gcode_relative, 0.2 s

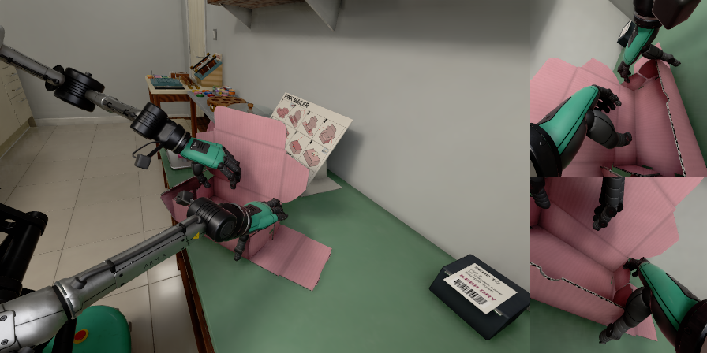R 590 -149 45, 27 14 -95, 84 46 31, 96, tips 15 -24 116, 21 120 114, 4 128 111, -12 119 115, -28 115 94. L 541 -12 118, 36 16 -92, -79 58 -21, 58, tips 15 -10 125, 21 -83 125, 4 -83 125, -12 -83 122, -27 -86 109. Base. Camera 375 -544 457, 43 76 -49, 89 -44 9

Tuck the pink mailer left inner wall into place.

T1 M100 (ring) 0.1 -1.0 -0.1
T2 G91 G1 X-15.8 Y18.8 Z15.4 A-3.4 B-5.3 C4.8 S58.3
